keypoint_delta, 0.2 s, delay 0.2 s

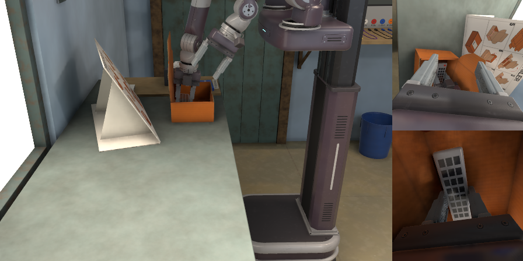R -50 536 1416, -14 99 0, 99 14 3, 41. L 28 362 1249, -55 83 -8, -82 -56 -12, 75. Base. Camera 574, 0 42 91, 100 1 0

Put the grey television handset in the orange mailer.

R499515501483497499513502499 L501500500499500501499500500 B500500500
